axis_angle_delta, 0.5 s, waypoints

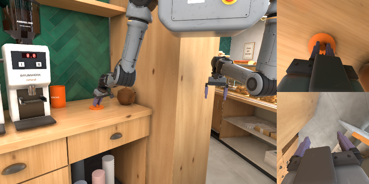R 424 -112 132, 0 0 -100, 0 -100 0, 94. L 363 672 33, 17 47 -87, 94 -33 0, 23. Base. Camera -698 37 346, 94 29 -18, 29 -96 2

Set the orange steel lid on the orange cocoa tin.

right position: 0.0 0.0 0.0; rotation: 0.36 -0.93 0.08 0.1
left position: -0.1 0.5 3.0; rotation: 0.59 -0.68 -0.44 0.1; gripper: 0.0
base: 0.0 0.0 0.0
